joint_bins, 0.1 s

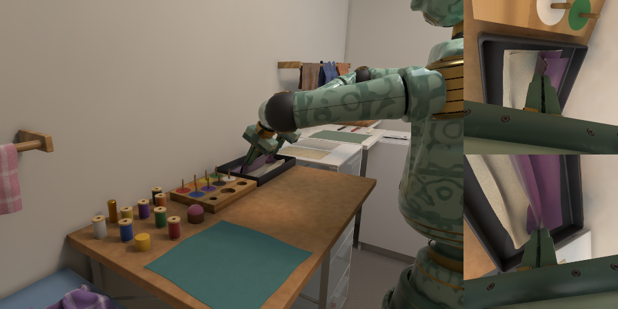R joints 100 21 -110 83 -134 71 -36, 626 -104 926, 47 -1 -88, 88 -1 47, 2. L joints 87 23 -91 85 -150 84 133, 619 95 928, 48 -1 -88, 88 -2 48, 2. Torso joints 321. Base. Camera 48 960 1238, 58 -77 -26, -80 -60 -1

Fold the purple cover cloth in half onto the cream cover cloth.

127 129 127 132 125 128 132 0 126 129 127 131 127 128 130 0 128 128 128 128
